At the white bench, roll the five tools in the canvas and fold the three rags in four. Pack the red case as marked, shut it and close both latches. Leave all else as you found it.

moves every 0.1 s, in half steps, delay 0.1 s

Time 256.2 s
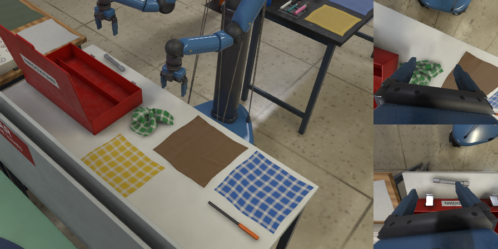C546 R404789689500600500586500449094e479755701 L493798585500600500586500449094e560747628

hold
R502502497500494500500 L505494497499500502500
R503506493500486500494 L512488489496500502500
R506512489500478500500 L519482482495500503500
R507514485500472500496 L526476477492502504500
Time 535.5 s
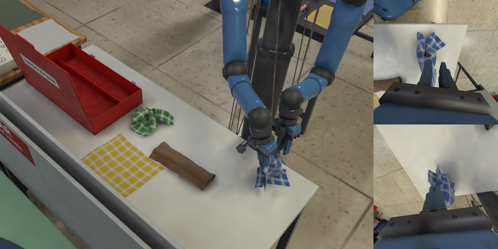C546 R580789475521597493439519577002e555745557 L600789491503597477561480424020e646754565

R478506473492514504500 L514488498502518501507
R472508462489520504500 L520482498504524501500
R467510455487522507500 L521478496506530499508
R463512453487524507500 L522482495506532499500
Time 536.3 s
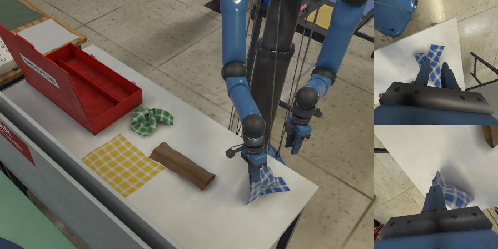C546 R568794460511596475460527587002e553744553 L607784488495598483528485405030e647754563

R476524466487522500500 L516512474502532497500
R477524464490520500500 L517514475504532498500
R476526466490520500500 L516514474504532498500
R475526464489520501500 L514514476502532497500
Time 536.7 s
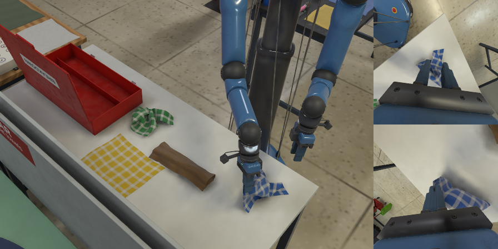C546 R563799452506594466474534590002e552743551 L611787483493599488504488401030e646753559

R473530466489518501500 L512514479502530494500
R475534467488516498500 L507516482502528494500
R475536467488516498500 L504518485502528497500
R475538467490514500500 L503516487502528497500
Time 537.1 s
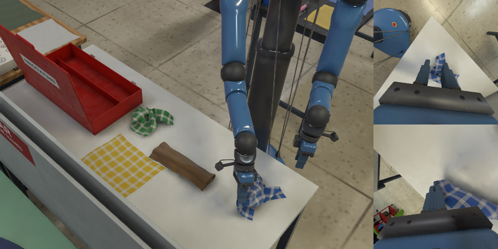C546 R557806444500591458487542590002e552740547 L613791478494599492480491403030e645752554

R475538467490514500500 L503516487501526496500
R475536470490514500500 L503516487501526496500
R477534471490512500500 L503514487501524496500
R483526476492510501500 L503512490501518496500
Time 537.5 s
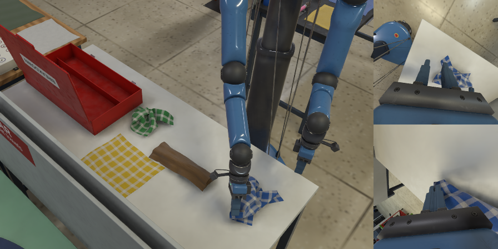C546 R552815436496587451497549587002e551734539 L614795475495600495459493409030e645751551

R487518484494508501500 L502510494501514498500
R493510492 L501504496500508500500
R498502499
hold
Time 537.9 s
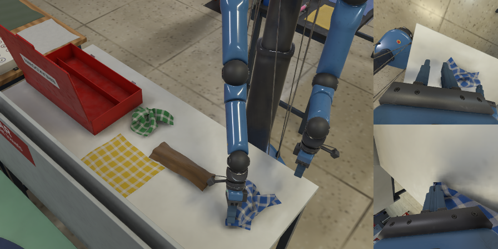C546 R549820432493585448502553585002e551725529 L615797473497600496449495414030e644751549

hold
R500498500498500499500
R500500500
R500500500500500500518
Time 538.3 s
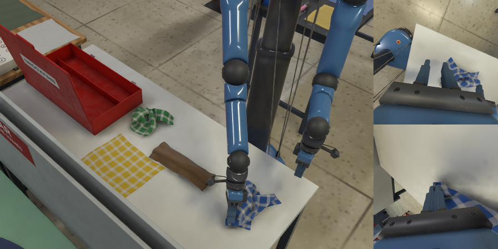C546 R549820432493585447502553585002e550725530 L615797473497600496449494414030e644751549

hold
hold
hold
hold
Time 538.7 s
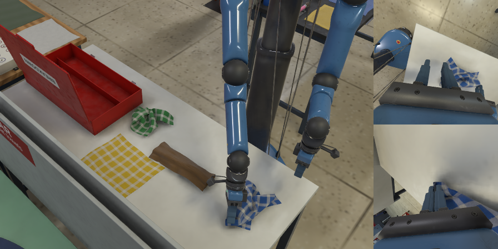C546 R549820432493585448502553585012e550725530 L614797473497600496449494414030e644751549

hold
hold
hold
R501486506503500500503 L497502495501504498500
R502472514506500499508 L493504489501508498497
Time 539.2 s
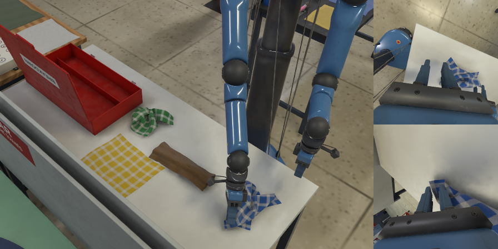C546 R549819432493585448502552585020e550725530 L614797473497600496449495414030e644751549

R503458522506500499500 L489506481498512499500
R504446527508500499500 L487510477498514499500
R509452540512504497500 L487512477501516498500
R516462551517508495500 L487514477501518498500
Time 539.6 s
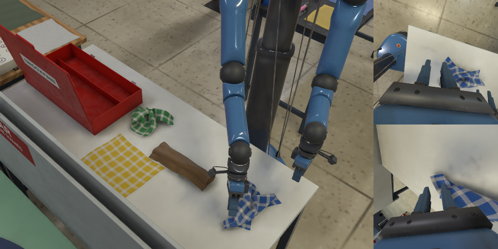C546 R549809438494588453503547588028e550736541 L612799468498600496441496419027e642749545

R518468558521510493500 L487516477501518498500
R519468559522512495500 L486516479501516498500
R519468559521512496500 L486514479501516498500
R518468558519510495500 L488514480501518498500
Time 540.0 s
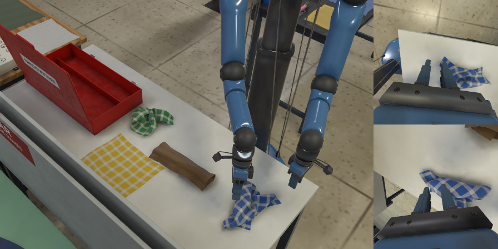C546 R553802451494594467512534593028e551741549 L609803463499600498431498428027e640747539

R516470557521510493500 L488514480501518498500
R516472551519510495500 L488514480501516498500
R515476542517508495500 L490512484501512498500
R511482534512506497500 L493508487501510498500
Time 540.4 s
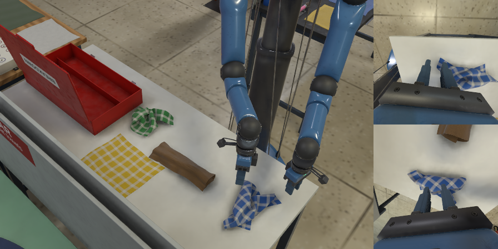C546 R557795462496598480520520596028e552744553 L606806459500600500422500437027e637743533

R507490521508504499500
hold
hold
hold
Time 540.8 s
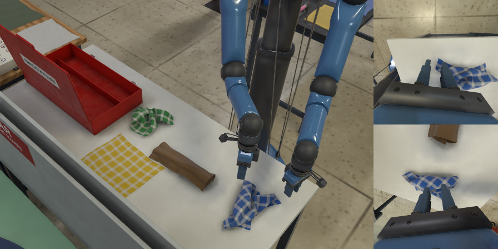C546 R558793466497599485522515596028e552744554 L606807457500600500420500440027e636742531

L500500500 B501500503
B506502513
B514505528
B520507541
B523508548
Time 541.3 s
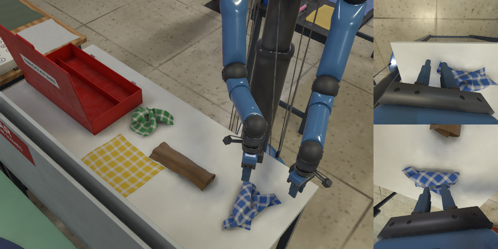C546 R564793462498599485518515597028e555744549 L612806455501600499423500437027e639742529

B523508547
B520507540
B513504527
B505501511
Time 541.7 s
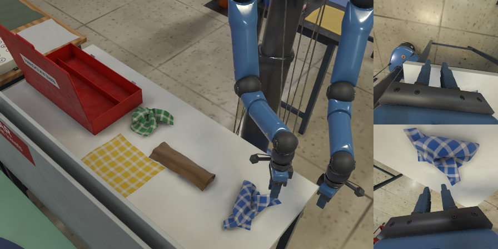C546 R587794446499599486504514599028e565744532 L636808446500600500432501426027e651742525

hold
R494494508
hold
hold
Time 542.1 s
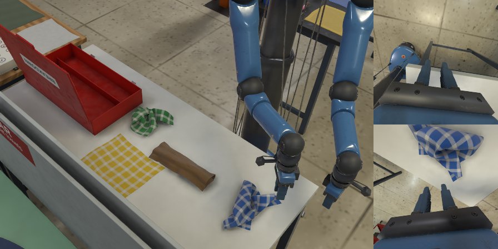C546 R590793445500599485503515599028e567744530 L638807446500600500434500425027e653742524

hold
hold
hold
hold
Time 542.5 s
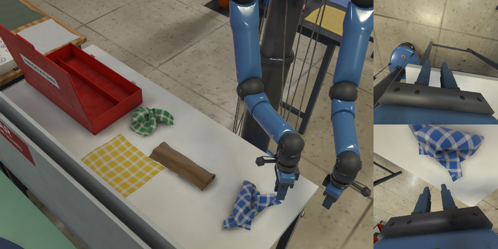C546 R590793445499599485502515599028e567744530 L638807446500600500434500425027e653742524

hold
R490504500501508498500 L484500508500494500500
R481510495504518495500 L468502511500486500500
R472514493505526494500 L455504515500482500500
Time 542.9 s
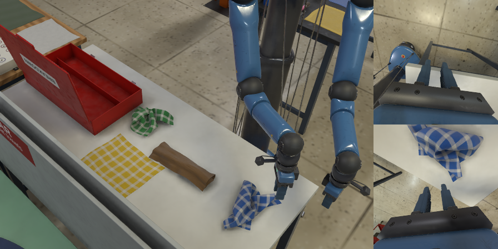C546 R589794445500599485505515599028e566744529 L637807447500600500435500424027e652742524

R467516494505530494500 L445504518500478500500
R465518495506532492500 L440504521500476500500
R464518494505532491500 L438502523500476500500
R465518495505532491500 L441502522500476500500
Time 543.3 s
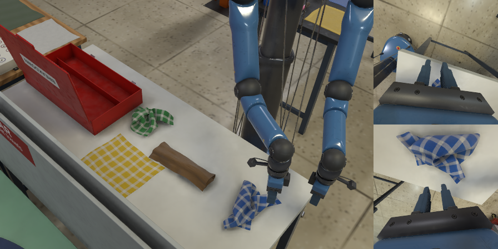C546 R582797443502599490527509596028e563743528 L625808450501600500448500414027e648743527

R465516495506532492500 L443504521499476502500
R467516494506532492500 L441504519499476502500
R466518491505532494500 L444504519502478501500
R474522487504532495500 L453510517502486501500
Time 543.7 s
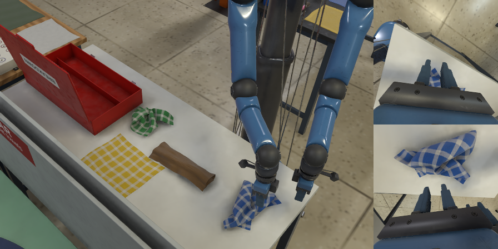C546 R574801442507600493551503586028e560743526 L612809455500600500465500406027e643743528

R482524483500532497500 L464518513
R486526479498532499500 L471520510500502500500
R487526477498532499500 L475520508500506500500
R492524478498532499500 L478520508499506502500
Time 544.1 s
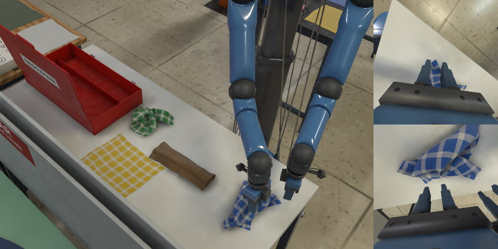C546 R570807438507599492571500571028e558741522 L603812458500600500471500404027e639741528

R492522481498528499500 L479518507499506502500
R492518484498522499500 L482514506500504500500
R493514489500518500500 L486510504500502500500
R497506495499510502500 L493506502500502500500
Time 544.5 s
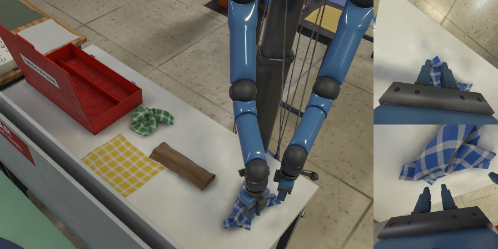C546 R568812434507599490584500554028e558738518 L598816459500600500467500406027e637740527

hold
hold
hold
hold
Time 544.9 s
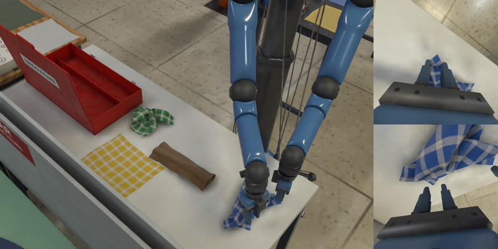C546 R567813433506599489586501550028e558737517 L598817460500600500466500406027e636740527

R500504497 L502502501
R499510494 L503506500
R499514494503500500500 L504508498
R499514494 L502510497
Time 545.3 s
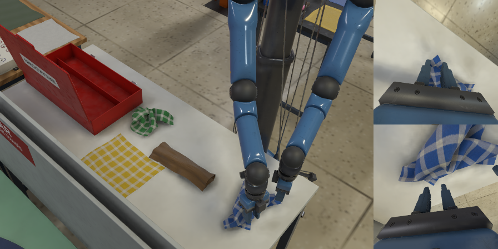C546 R567814433506599489586501550028e558737516 L598818460500600500466500406027e636740527

R499516492502500501500 L502510497
R499518492502500501497 L504510498
R499516494502500501500 L503510500
R499516494502500501497 L503510500
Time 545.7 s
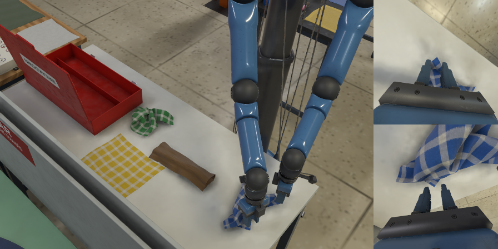C546 R567818431505600491586500550028e558732511 L599820459500600500466500406027e636739526

R501518493502500501500 L503510500
R501516493502500501500 L504510498
R498518496 L501514498
R498516503e501434447 L499516502
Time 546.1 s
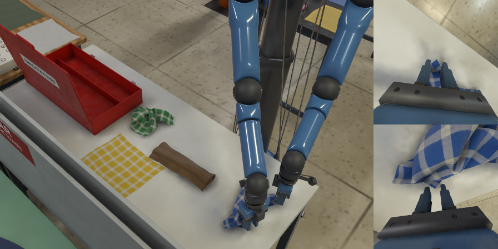C546 R567822430504600493586500550025e559725504 L599823459500600500466500406027e636739525

R497512507e500478484 L495512503
R494510511e495530522 L492508504
R494508511e495540532 L492506504
R495502509e495528522 L492502504
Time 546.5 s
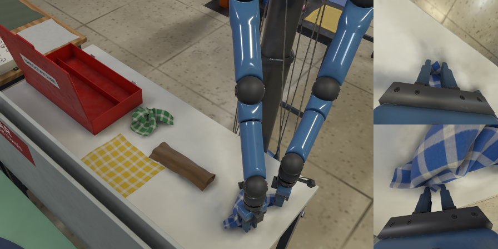C546 R566825431504600493586500550025e559720500 L598826459500600500466500406027e635738524

Re498514512
Re499504502
R500502500e500502500 L500500500
hold
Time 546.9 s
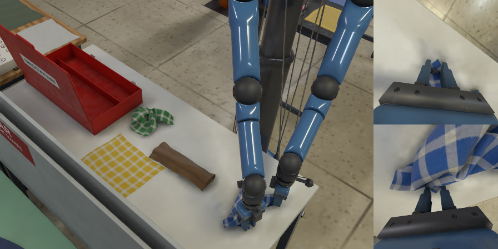C546 R565826432504600493586500550025e558724503 L597826460500600500466500406027e634737524

hold
hold
L500502500
hold
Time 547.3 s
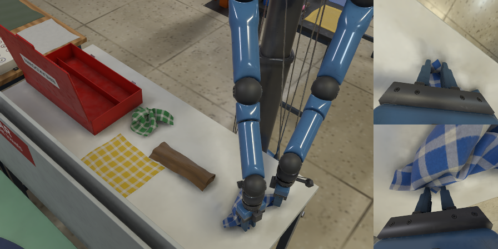C546 R565826432504600493586500550025e558724503 L597826460500600500466500406027e634737524

L500502500
R500502500 L500502500500500500497
R500502500500500500495 L500504500500500500492
hold
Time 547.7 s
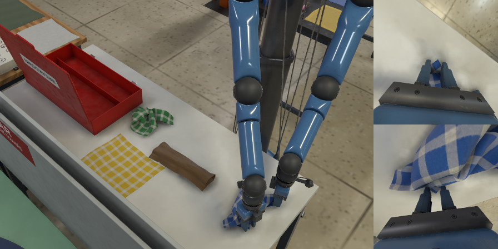C546 R566826432504600493586500550025e558723502 L597827460500600500466500406027e634737523

R500502500
hold
hold
R500504500
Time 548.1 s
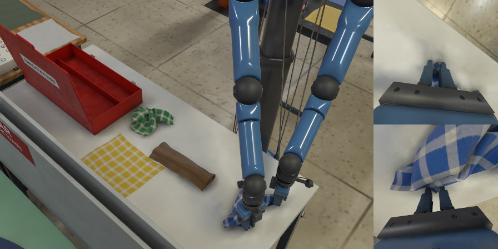C546 R566826432504600493586500550020e559722502 L597827459500600500466500406019e634737523

R500504500500500500495 L502506501500500500497
hold
hold
hold
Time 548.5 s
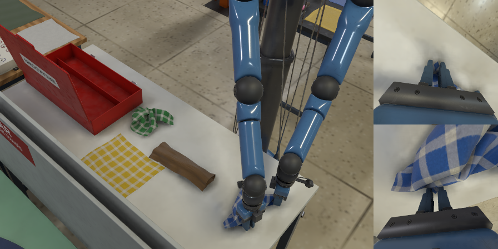C546 R566826432504600493586500550016e559721501 L597827460500600500466500406017e634737523

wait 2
R499506502500500500496 L500504500500500500495
hold
L502506501
hold
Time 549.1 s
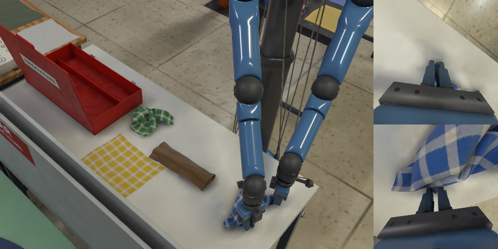C546 R566826432504600493586500550012e559721500 L597827460499600500466499406012e634737523

R500504500501500498496 L502506501501500498497
hold
R500506500500500500500
hold
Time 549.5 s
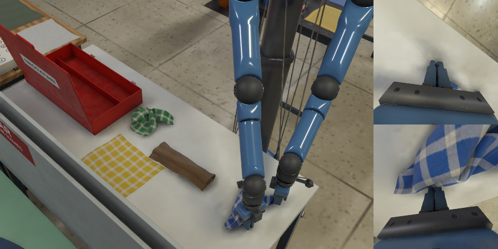C546 R566826432505600493586500550007e559720500 L597827460500600500466500406008e634737523

R499504502500500500497 L500506500500500500497
hold
R500506500500500500507 L502506501501500498505
hold
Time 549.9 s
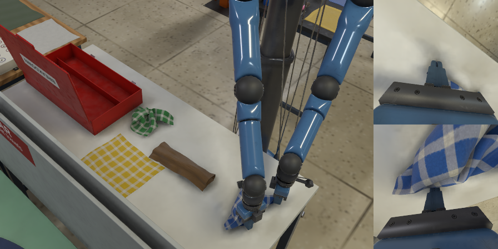C546 R566826432504600493586500550000e559720499 L597827459500600500466499406003e634737523

hold
R499504502
L500504500500500500497
hold
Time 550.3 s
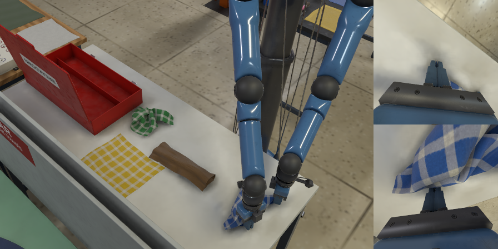C546 R566826432504600493586500550003e559720499 L597827460500600500466500406005e634736523

L502506501
L502506501500500500509
hold
hold
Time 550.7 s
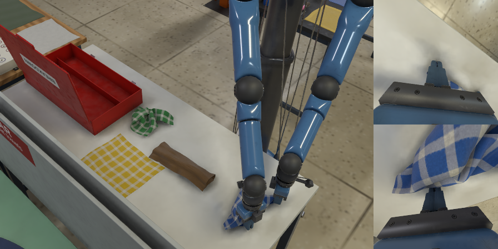C546 R566826432504600493586500550003e559720500 L597827460500600500466499406002e634737523

R500504500500500500495 L502506501501500498495
hold
hold
hold
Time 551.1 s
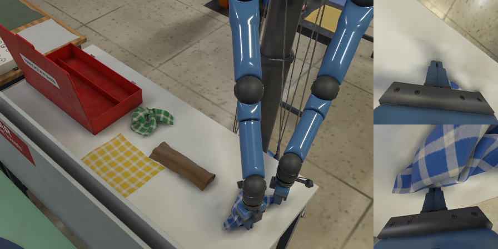C546 R566826432504600493586500550003e559720499 L597827459500600500466500406004e634736523

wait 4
L502504501
hold
hold
R502496497500500500510e500512510
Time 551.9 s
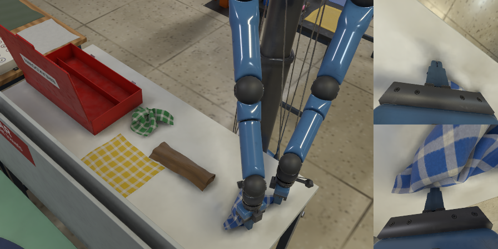C546 R566826432504600493586500550000e559720499 L597827460500600500466500406002e634737523

R504490495500500500515e499524520
R505484494e500528523
R505478494500500500522e501526521
R503474493
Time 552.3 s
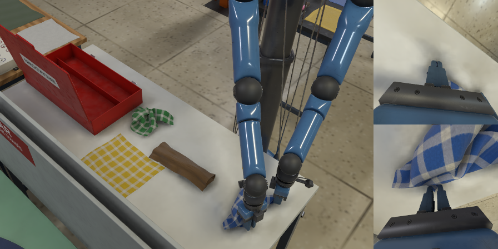C546 R566823431504600493586500550020e559724503 L597827459500600500466500406002e634736523

R505474491500500500507
R505476494
R505476494500498500503
R504480495
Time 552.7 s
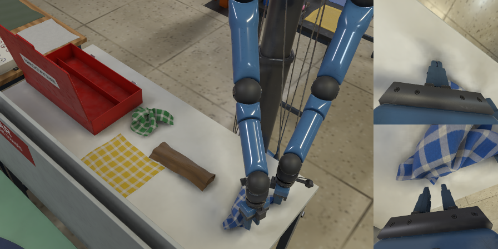C546 R567817429504600493586500550032e559727506 L597827459500600500466500406002e634737523

R502486497500500500500
R501494498
hold
hold
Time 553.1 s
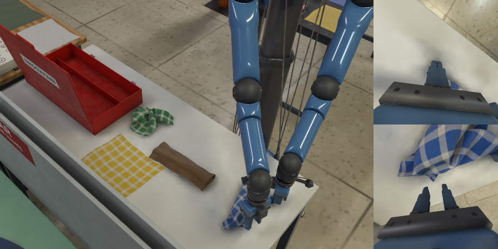C546 R568815429504600493586500551032e559728507 L597827460500600500466500406002e634737523

R505492504498500499497 L507494508
R509484507498498499496 L512484514
R513480516498498499500 L517478524500498500500
R516478518498498499500 L522476530500496500500
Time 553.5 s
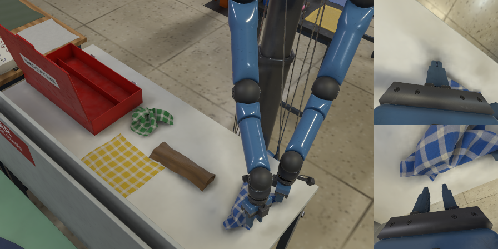C546 R569813429505600492586500552032e559731510 L599824461500600500466500406002e636739526

R517486521498496499500 L524484537500494500500
R515492520500496500500 L526492541500494500500
R515496520500496500500 L526498541500494500500
R515498520500496500500 L527498540502492501500
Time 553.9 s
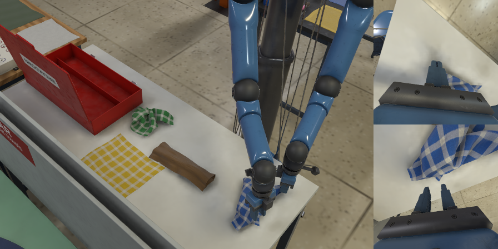C546 R573810434505600492584500554028e560736516 L604821470500600500470500405002e642746537

R515498520500496500500 L526498541502492501500
R517496521500494500500 L526498541500492500500
R517496521500494500500 L526498544501492498500
R517496521500496500500 L526496541501492498500
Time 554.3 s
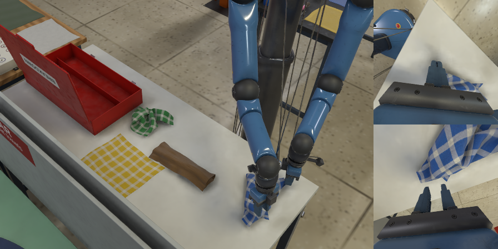C546 R576809438506599492582500557028e561740521 L610821479499600500476500403002e648751547

R516496518500496500500 L526496538500492500500
R513496516500496500500 L523498536500494500500
R510496513 L518500529500496500500
R508498512500498500500 L514500521500496500500
